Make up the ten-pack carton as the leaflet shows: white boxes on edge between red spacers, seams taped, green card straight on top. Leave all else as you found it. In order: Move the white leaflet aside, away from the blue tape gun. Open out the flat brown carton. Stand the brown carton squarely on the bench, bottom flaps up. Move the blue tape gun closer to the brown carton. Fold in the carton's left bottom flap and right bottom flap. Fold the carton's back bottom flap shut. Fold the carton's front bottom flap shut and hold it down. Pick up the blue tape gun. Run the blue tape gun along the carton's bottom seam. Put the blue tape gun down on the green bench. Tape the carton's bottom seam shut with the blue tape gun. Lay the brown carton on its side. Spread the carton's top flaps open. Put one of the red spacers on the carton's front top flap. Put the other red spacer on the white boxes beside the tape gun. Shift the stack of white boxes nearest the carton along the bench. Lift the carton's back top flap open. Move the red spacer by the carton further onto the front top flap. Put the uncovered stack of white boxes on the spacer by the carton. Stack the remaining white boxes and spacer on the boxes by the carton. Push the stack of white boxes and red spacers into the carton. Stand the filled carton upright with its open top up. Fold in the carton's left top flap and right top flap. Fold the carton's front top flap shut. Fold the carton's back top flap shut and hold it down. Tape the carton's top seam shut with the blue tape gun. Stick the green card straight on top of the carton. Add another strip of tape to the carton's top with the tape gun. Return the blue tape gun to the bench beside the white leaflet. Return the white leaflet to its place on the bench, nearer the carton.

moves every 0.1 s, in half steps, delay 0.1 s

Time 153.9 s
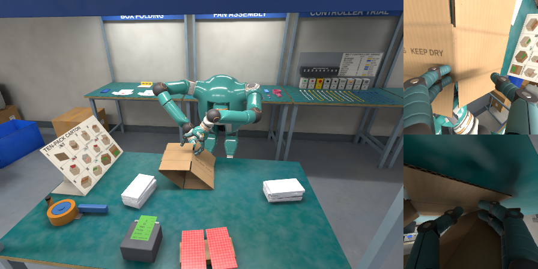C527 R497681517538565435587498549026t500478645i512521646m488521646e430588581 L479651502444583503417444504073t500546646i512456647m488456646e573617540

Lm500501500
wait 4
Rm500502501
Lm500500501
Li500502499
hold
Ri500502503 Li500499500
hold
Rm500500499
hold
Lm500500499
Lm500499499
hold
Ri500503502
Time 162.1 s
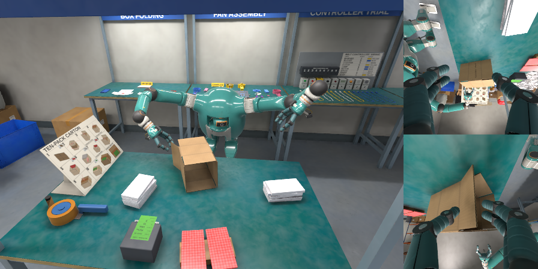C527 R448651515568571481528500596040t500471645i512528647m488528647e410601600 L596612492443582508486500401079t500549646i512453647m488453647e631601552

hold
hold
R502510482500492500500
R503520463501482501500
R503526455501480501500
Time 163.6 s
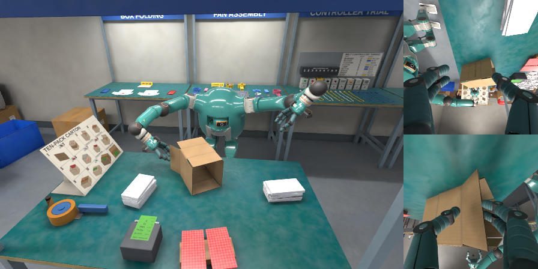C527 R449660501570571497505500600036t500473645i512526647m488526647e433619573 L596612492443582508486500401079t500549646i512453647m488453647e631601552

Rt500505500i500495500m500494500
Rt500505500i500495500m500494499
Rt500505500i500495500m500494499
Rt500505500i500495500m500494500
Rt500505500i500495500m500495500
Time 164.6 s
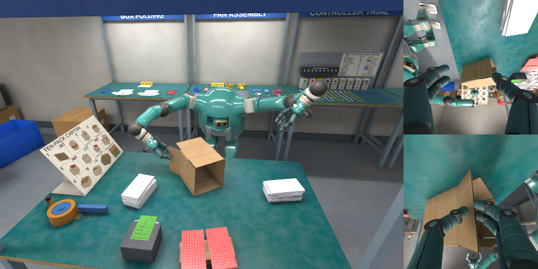C527 R449660501570571497505500600006t500488645i512512647m488511647e433619573 L596612492443582508486500401079t500549646i512453647m488453647e631602552

Rt500505500i500495500m500494500
Rt500505500i500495500
Rt500505497i500496498m500495497
Rt500513493i500490495m500488494
Rt500521487i500484491m500482490
Rt500521487i500485492m500482490
Rt500522487i500484492m500481490
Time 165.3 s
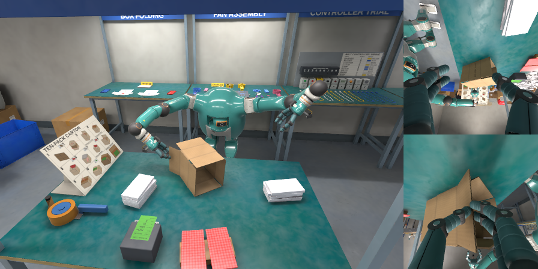C527 R449660501570572497505500600000t500494644i512506646m488506646e433619573 L596612492443582508486500401079t500549646i512453647m488453647e631602552

R501498501t500521488 B501499500
R506498506 B503498500
R507500510 B505497500
R508500511 B507497500
R513500513 B509496500
R517500517 B511495500
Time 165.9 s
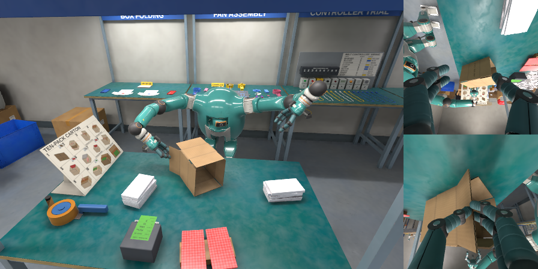C527 R449660501570572497505499600000t500494644i512506646m488506646e426615575 L594612491443582508486500401079t500549646i512453647m488453647e629602550

R517500520 B512494500
R517500520 B512493500
R518500521 B513493500
R520500523 B513493500
R521500521 B513493500
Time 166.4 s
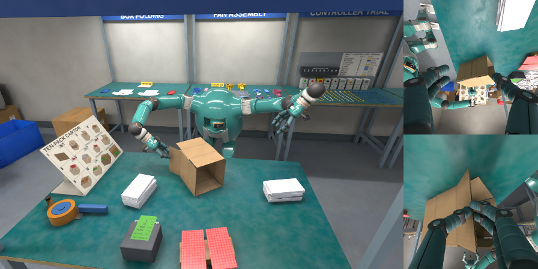C527 R449659501570572497505500600000t500494644i512506646m488506646e414610577 L589612485443582508486500401079t500549646i512453647m488453647e624602545

R521498521 B513493500
R518500521 B513493500
R517500520e493482516 B512494500
R515500518e494484514 B510495500
R514498514 B509495500
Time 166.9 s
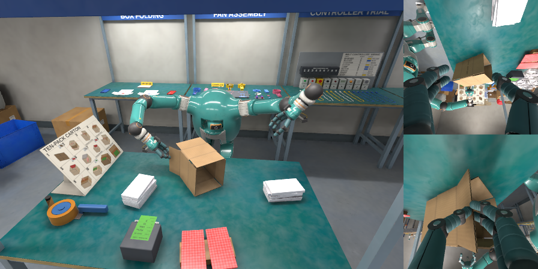C527 R449660501570572497505500600000t500494644i512506646m488506646e405605576 L584612479443582508486500401079t500549646i512453647m488453647e619602539

R511498511 B507496500
R508500509 B506497500
R506500509
B502499500
R501498501
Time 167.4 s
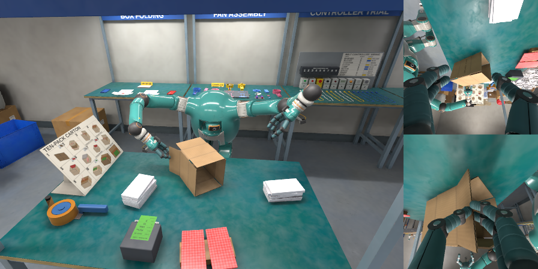C527 R449660501570572497505500600000t500494644i512506646m488506646e400604576 L581612476443582508486500401079t500549646i512453647m488453647e616602536

hold
hold
hold
Rt500513494i500490496m500488495
Rt500502499i500498499m500498499
Rt500499500i500501500m500501500
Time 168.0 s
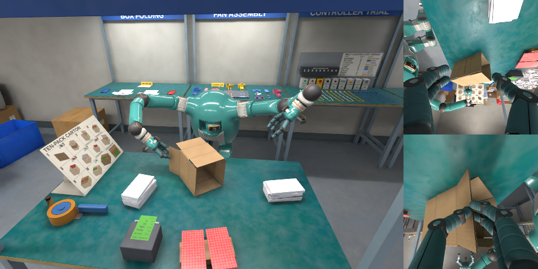C527 R449659501570572497505500600000t500494644i512506646m488506647e400604576 L581612476443582508486500401079t500549646i512453647m488453647e616602535

Rt500498500i500503500m500502500
Rt500497500i500504500m500503500
Rt500494500i500507500m500507499
Rt500484500i500515500m500517499
Rt500482501i500517501m500518500
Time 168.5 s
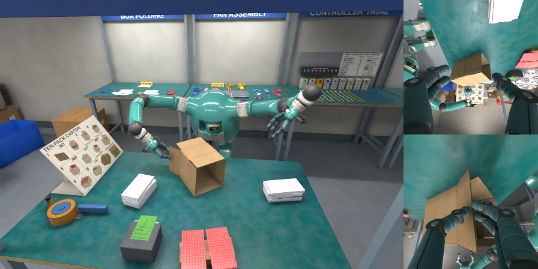C527 R449659501570572497505500600004t500490645i512511646m488510647e400604576 L581612476443582508486500401079t500549646i512453647m488453647e616602535

Rm500514500
hold
Rt500497500
hold
Ri500501500
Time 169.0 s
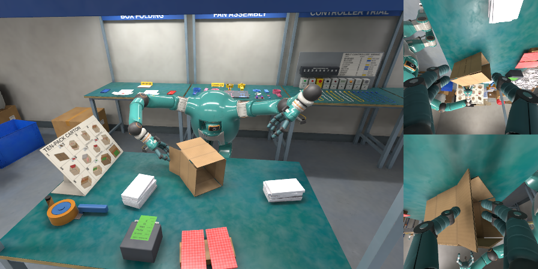C527 R449659501570572497505500600039t500471646i512528647m488528647e400604576 L581612476443582508486500401079t500549646i512453647m488453647e616602535

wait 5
R501500501499504501500
R504496501499516504500
R507492501499526504500
R507492501497530503500
R507492501496530504500
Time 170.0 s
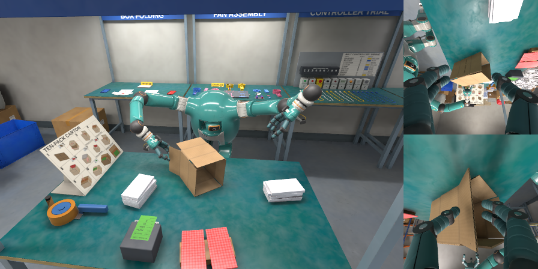C527 R450659501568573489515501599039t500471646i512528647m488528647e398601580 L581612476443582508486500401079t500549646i512453647m488453647e616602535

R506492500497528506500
R508492500497528506500
R508494500497530506500
R507494501497530506500e494484523
R507494501497528506500
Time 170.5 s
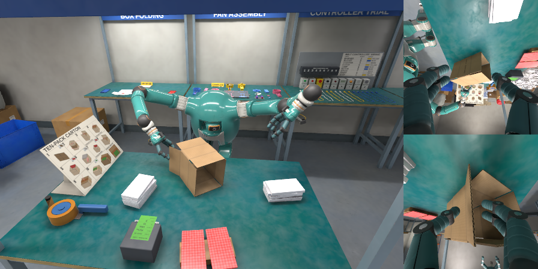C527 R452657500558575468543505590039t500471646i512528647m488528647e396594588 L581612476443582508486500401079t500549646i512453647m488453647e616602535

R506494500497524503500e500486514
hold
R501500499500504500500
hold
R500500500
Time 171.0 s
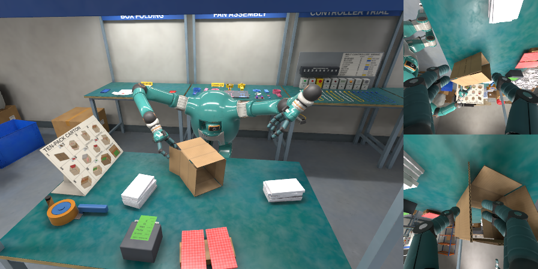C527 R453656500550576458557508582039t500471646i512528647m488528647e395592591 L581612476443582508486500401079t500549646i512453647m488453647e616602535

R501504499
R507512493500502503500e500510489
R510516490t500505500i500495500m500495500e500514486
R506510494e500506494
Rt500505500i500495500m500495500
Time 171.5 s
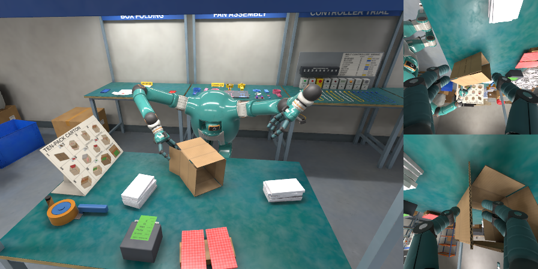C527 R454658499549576457558509581035t500473646i512526647m488526647e395593589 L581612476443582508486500401079t500549646i512453647m488453647e616602535

Rt500505500i500495500m500495500
Rt500505500i500495500m500495500
Rt500505500i500495500m500495500
Rt500505500i500495500m500495500
Rt500505500i500495500m500495500
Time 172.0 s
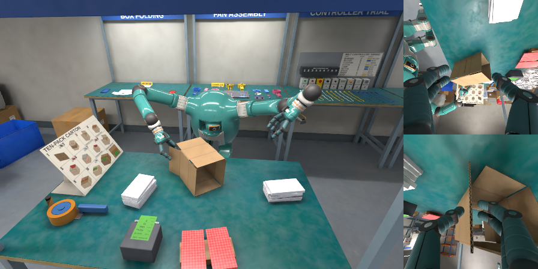C527 R454658499549576457558509581022t500480646i512519647m488520647e395593589 L581612476443582508486500401079t500549646i512453647m488453647e616602535

Rt500505500i500495500m500495500
Rt500505500i500495500m500495500
Rt500505500i500494500m500495500
Rt500505500i500494500m500495500
Rt500505500i500494500m500495500
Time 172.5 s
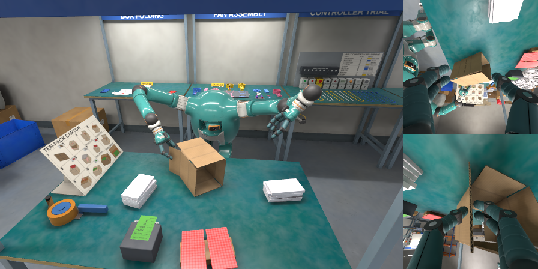C527 R454658499549576457558509581008t500488646i512512647m488513647e395593589 L581612476443582508486500401079t500549646i512453647m488453647e616602535

Rt500505500i500494500m500495500
Rt500501500i500499500m500495500
Rt500503498i500496498m500498499
Rt500512494i500489495m500491496
Rt500521488i500483491m500485492
Rt500524486i500481490m500482491
R501484499504500501500m500483491 L504500504
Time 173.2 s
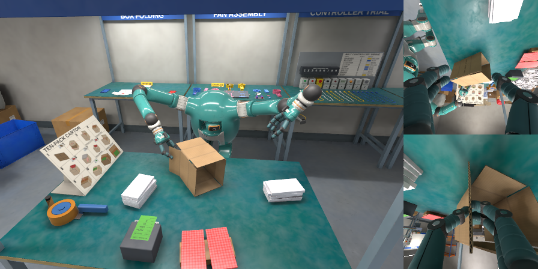C527 R454658499549576457558509581000t500492645i512507647m488507646e395593589 L581612476443582508486500401079t500549646i512453647m488453647e616602535

R501444499514500506500e510490493 L514500517
R501410499521500510500e518484485 L524500527
R501398499524500513500i500482491e531476475 L528500531
R503398497525500514500e543472466 L527502530
R504400496527500513500e554472455 L525502528
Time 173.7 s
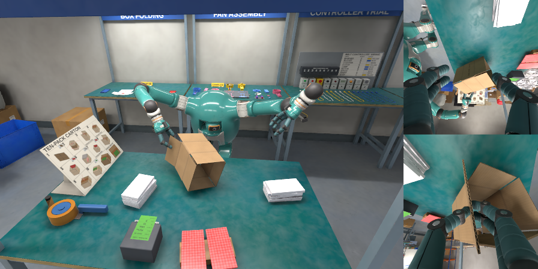C527 R454639499542586470557500582000t500493644i512507646m488508646e400590586 L586612482443582508486500401079t500549646i512453647m488453647e622603540

R509408494528504509500e558478454 L527500530500500500500
R514432494527516499500t500522488m500481490e550486462 L527500530
R517452492524528490500 L525500531
R520462492524534485500 L524500530500500500500
R520468492526536483500 L522502526
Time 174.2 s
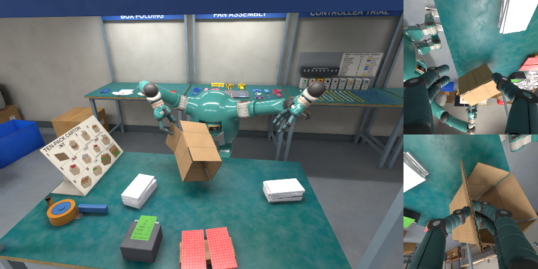C527 R458619497539591487568480570000t500493644i512507646m488508647e413584575 L593612490443582508486500401079t500549646i512453647m488453647e630604547

R521476490524536485500
R521482490523536483500 L503500503
R521484490524536482500
R520484492524536482500
R523484492523536483500
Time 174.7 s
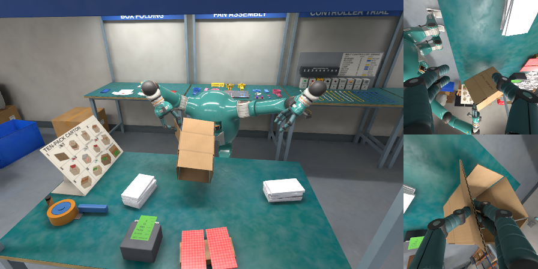C527 R464613495550586493582455536000t500493644i512507647m488508647e420584570 L595612492443582508486500401079t500549646i512453647m488453647e633605551

R523484492523536483500
R520484492524536482500
R520486492524536482500
R520488492524536485500
R521488493524536485500
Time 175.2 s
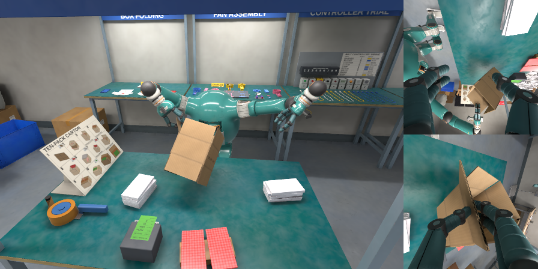C527 R470609493561579493579438494000t500494644i512508647m488508647e423585568 L595612492443582508486500401079t500549646i512453647m488453647e633605551

R521490493523536483500
R521492493523536483500t500520489i500480490
R520492492524536482500
R521494493523536483500e494488508
R521498493523536483500
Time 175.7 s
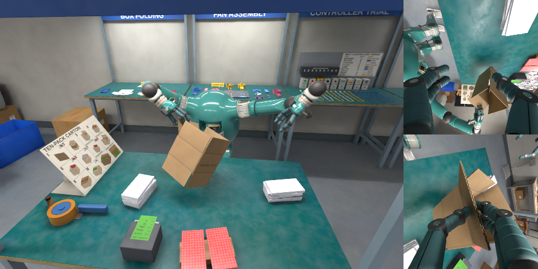C527 R476606491570571488559434454000t500494644i512508647m488508647e422584568 L595612492443582508486500401079t500549646i512453647m488453647e633605551

R521498493523536483500
R521500493526536483500
R521500493526536483500
R521500493523536483500
R521498493523536483500i500479489m500480489
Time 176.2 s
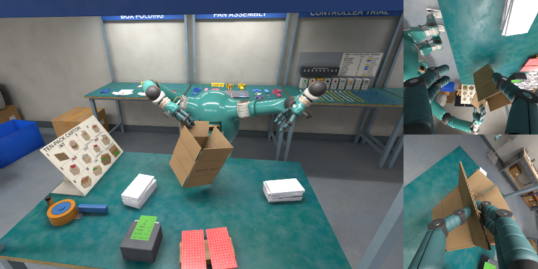C527 R482606489575563479528442424000t500494644i512508647m488508647e420582572 L595612492443582508486500401079t500549646i512453647m488453647e632605551

R523498494524536485500e504478516
R520500494520530486500e518466518
R511498497510516493500
hold
hold
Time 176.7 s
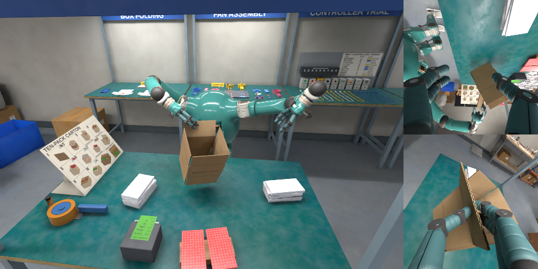C527 R487606487575559471502454411000t500494644i512508647m488508646e422576576 L595612493443582508486500401079t500549646i512453647m488453647e632605551

hold
R507502501487498487500
R517504503475496474500
R518504502472496469500
R518502502472498469500
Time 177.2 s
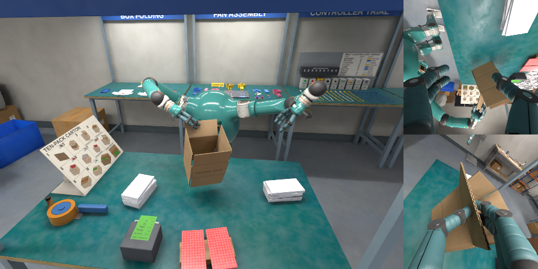C527 R490606487584542465496442419000t500494644i512508647m488508646e414582577 L595612492443582508486500401079t500549646i512453647m488453647e632605551

R518502502472504472500
R521502502472508472500
R524504502473512470500t500519490i500478488
R527506502475518472500
R530504502479524476500
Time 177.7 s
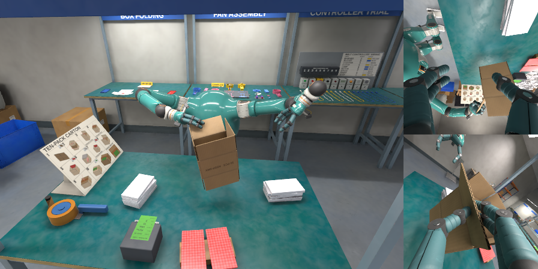C527 R496606487587511452474428435000t500494644i512508647m488508646e403595577 L595612492443582508486500401079t500549646i512453647m488453647e632605551

R534502503483528480500
R538500504489534483500
R537498503496538487500
R538496502507536496500
R541496502516534504500
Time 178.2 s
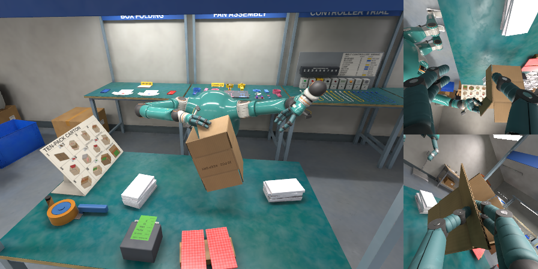C527 R505606488569495428447429454000t500494644i512508647m488508646e401618570 L595612492443582508486500401079t500549646i512453647m488453647e632605551

R544496502523526511500
R541496502530518516500
R535494502534508520500e554396500
R531494503535498521500e549398513
R525494500532490519500
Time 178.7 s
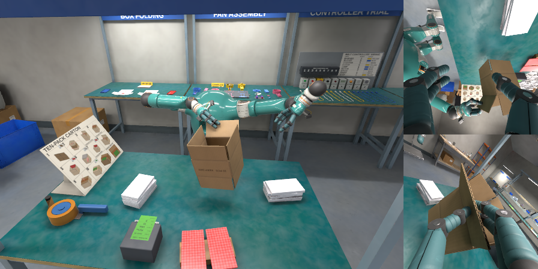C527 R516606488555523420449434445000t500494644i512508647m488508646e414599565 L595612492443582508486500401079t500549646i512453647m488453647e632605551

R523496497531484514500
R523496497530480513500
R523498497528478511500
R524498499528474511500
R523498500524472510500
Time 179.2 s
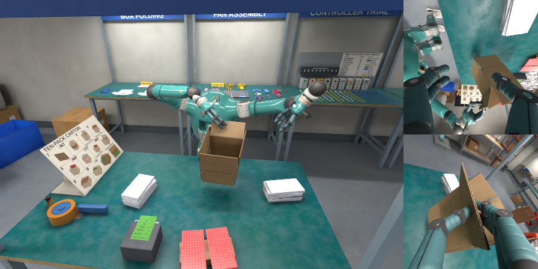C527 R522606488561552441468447421000t500494644i512508647m488508646e425587565 L595612492443582508486500401079t500549646i512453647m488453647e632605551

R516498502514480506500
hold
Rt500518491i500477487
hold
R499504501
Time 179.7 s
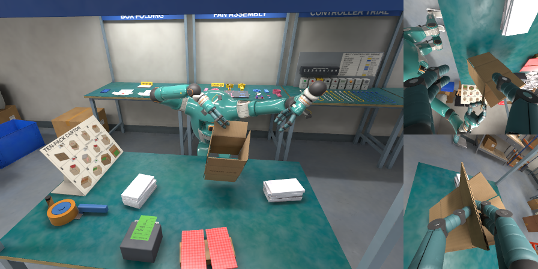C527 R525606488565560453480454413000t500493644i512508647m488508646e430591560 L595612492443582508486500401079t500549646i512453647m488453647e632605551

R501520507
R504536516
R500534531499496499500
R494524542499494499500
R490520549499492501500
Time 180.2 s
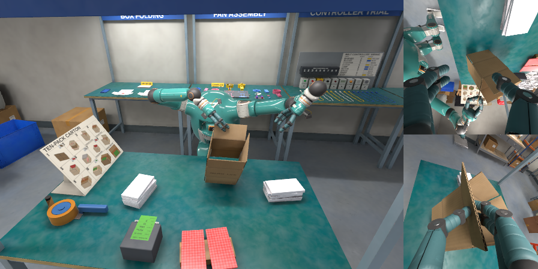C527 R525612493566559454481453414000t500493645i512508647m488507646e427592561 L595612492443582508486500401079t500549646i512453647m488453647e632605551

R491520551499492501500e467496521
R493522549497492500500
R493524547497492500500
R491526545499492501500
R491528545499492501500
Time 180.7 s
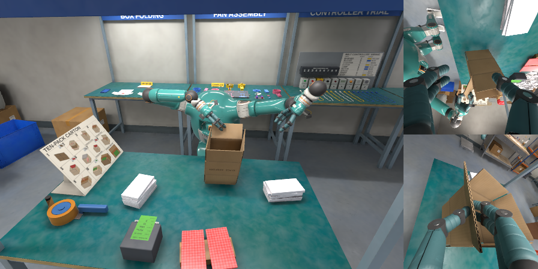C527 R523618507569558457488451414000t500493645i512507647m488507646e417593566 L595612492443582508486500401079t500549646i512453647m488453647e632605551

R493528544499492501500
R493528538499494501500
R494526534500494500500
R494526531500494500500e483504511
R496524527499494501500e486500511
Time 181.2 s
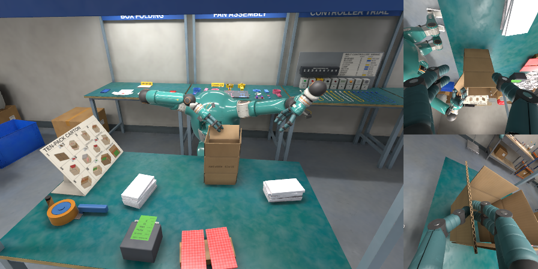C527 R521626518572558461493450414000t500493645i512507646m488507646e411595570 L595612492443582508486500401079t500549646i512453647m488453647e632605551

R496520524
R497512514
R499506504t500520489i500480489
hold
hold
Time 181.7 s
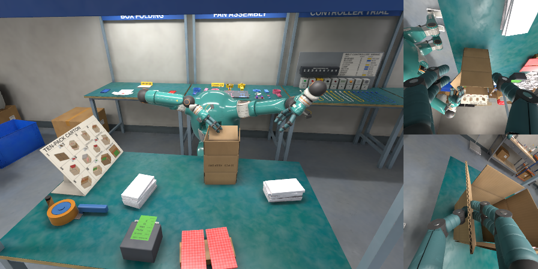C527 R520629522572558462495449414000t500492645i512506646m488508646e408595572 L595612492443582508486500401079t500549646i512453647m488453647e632605551

R494504500501508501500
R489504500500516500500
R486504500500518500500i500482490
R484504498503520500500
R484504498503520500500
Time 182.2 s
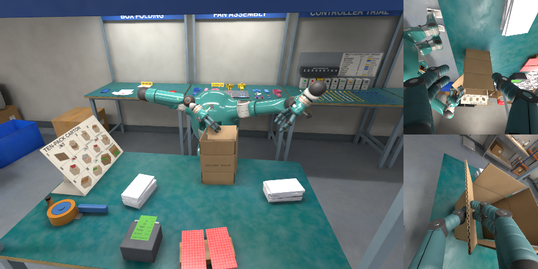C527 R517629522567557453485449415000t500492645i512505645m488508646e408592575 L595612493443582508486500401079t500549646i512453647m488453647e632605551

R486504500501520501500t500516492i500486493m500484492
R492506500501514501500t500506498i500495498m500494498
R496504499t500499500i500501500m500501500
Rt500498500i500502500m500502500
Rt500497499i500503500m500503500
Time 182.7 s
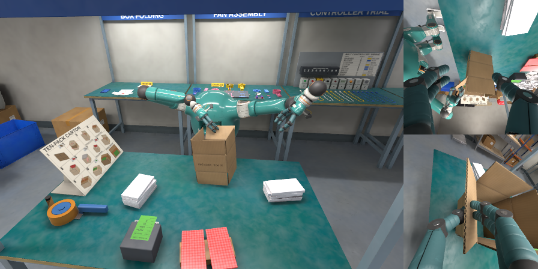C527 R515629522563557447477449417001t500490646i512507646m488510647e408591575 L595612492443582508486500401079t500549646i512453647m488453647e632605551

Rt500497499i500504500m500504500
Rt500488499i500514500m500513499
Rt500488500i500514501m500512500
hold
Rm500503500
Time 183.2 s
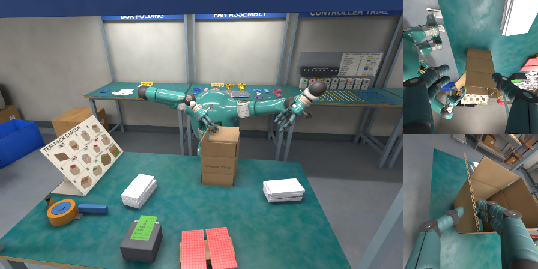C527 R515629522562558447477449417025t500479645i512520646m488522646e408591575 L595612492443582508486500401079t500549646i512453647m488453647e632605551

R499498501
R484486513
R472474525
R464468529
R467470527e473490541
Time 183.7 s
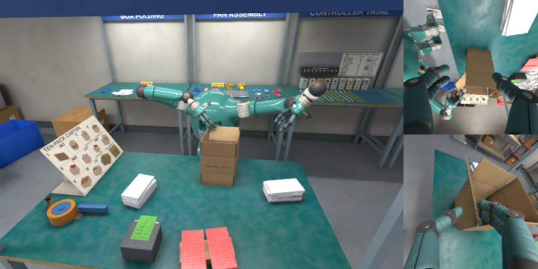C527 R511626525562558447477449417029t500476645i512523647m488523646e405590579 L595612492443582508486500401079t500549646i512453647m488453647e632605551

R480482517e486490528
hold
hold
hold
R468530481514502497500t500495500i500504500m500504500 L466534491510502507500t500495500i500503500m500504500
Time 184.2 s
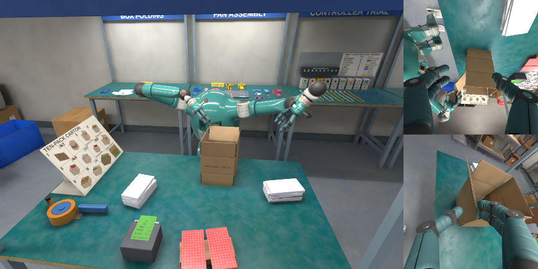C527 R508622528562558447477449417029t500476645i512523647m488523646e401589585 L595612492443582508486500401079t500549646i512453647m488453647e633605551

R435560460530506493500t500487500i500513500m500513500 L432568483518506513500i500509500m500510500
R437576439535508490500t500486500i500514500m500514500 L418584477523508514500t500495500i500504500m500505500
R457574428535506490500i500511500 L421582480524508516500i500504500m500505500
R472574421534506492500 L425582481524508516500t500496500i500504500m500503500e473526462
R476574414534506492500 L424582480524506516500t500496500
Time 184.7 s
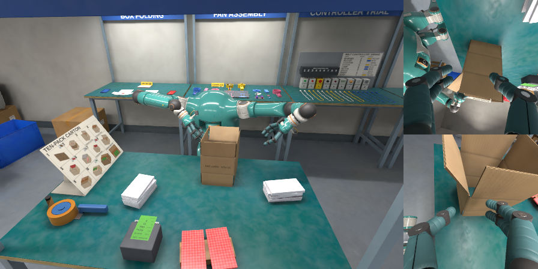C527 R495639514564566462470476408056t500463645i512536647m488536646e396600582 L576631488435572526479516403067t500543646i512459647m488460647e629610545

R475570412533508493500e530550442 L421578480521506516500t500497500i500502500
R475566418530508493500e531546449 L421582480523508514500t500490499i500507499m500508499
R486540452517504494500 L424580480523508514500t500497499i500503499m500503499
R493516484 L427576483520506514500t500501500i500500499m500499500
R499498499 L455544491511502509500t500504500i500497500
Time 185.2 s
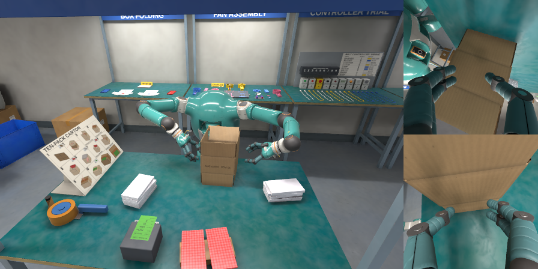C527 R490655496568570476465502406058t500462645i512537647m488537646e403613569 L555653483429554545469533411053t500536645i512465646m488466646e617622531

L486514497
L501500499500500500500m500499500
L500500500
R501500499 L497500500
R514500497 L486500503
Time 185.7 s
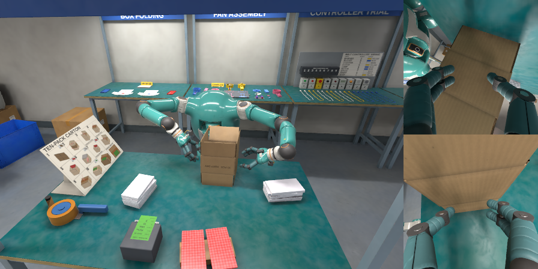C527 R490655496567570475464501407058t500462645i512537647m488537646e403613569 L551657483428551547468535412060t500539645i512462646m488462647e612626528

R527498493501502501500 L473500507499500501500
R533498490 L467502507499502501500
R533498490499502501500 L470502507
R524500496 L477500506
R518500502t500497501 L483500503t500503501
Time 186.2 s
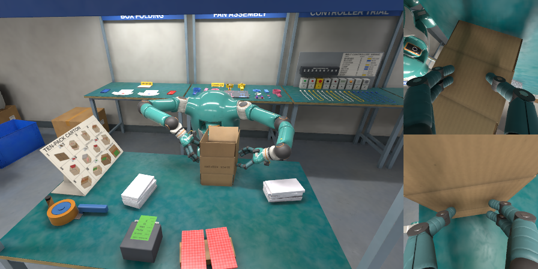C527 R494654494565571474462501407057t500465645i512541647m488537646e407612566 L546658484428551547467535412058t500535644i512462646m488459646e612626527

R511500503t500495501i500495500 L490500501t500505502m500505501
R508498503t500493501i500493500 L494500500t500506502m500506501
R507498504t500493501i500493500 Lt500507502m500507501
Ri500493500 L493500501m500506500
Rt500495501i500494500 Lt500506501m500506500
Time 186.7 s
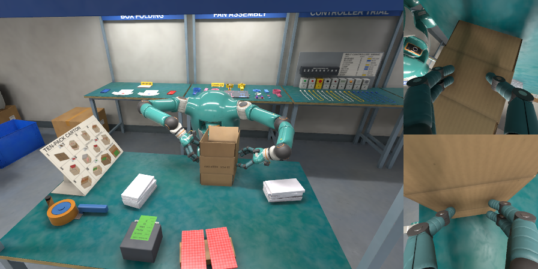C527 R494654494566571474462501407059t500462645i512539646m488537646e407612566 L546658484428551547466534412059t500537646i512462646m488461647e612626527

Rt500495501
Ri500495500
hold
R511500500499496499500t500497500 Lt500505500
R510496499499492499500 L496498501501494501500m500506499
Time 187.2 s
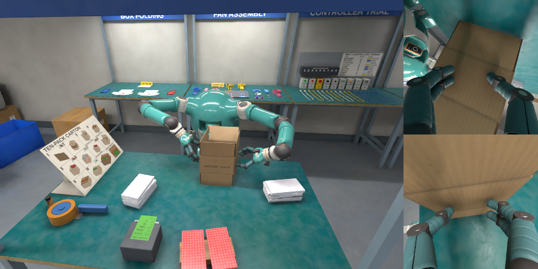C527 R494654494566571474462501407060t500460646i512537646m488537646e407612566 L546657484428551547467534412059t500538646i512462646m488462647e612626527

R511492497500486500500t500498500i500497500 L499494501501488501500t500505500
R516492496500482500500t500499500 L504494501500484500500m500504500
R517494494499482499500 L506494503500484500500
R518496493499482499500t500501500i500498500 L506498503501484501500i500501500m500500501
R517498492499482499500i500499500 L507500501501484501500t500495500i500503500m500501501
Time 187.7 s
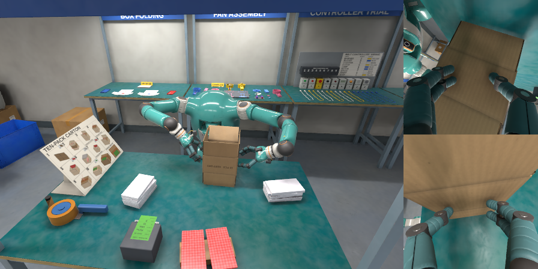C527 R495653493568571482474501403061t500459646i512536646m488537646e409615563 L549656484423551538477534409061t500543646i512462646m488466646e618625531

R518500493500482497500 L507500501500484500500t500491499i500506500m500503500
R516502493501484499500t500502500 L507502501500484500500t500491499
R514504494500484500500i500500501 L504504504501484501500i500503500m500502500
R511508494499486499500t500502500 L503508503500486500500t500498500i500499500m500499500
R509508497t500502500 L499510501t500505501i500495500m500494501
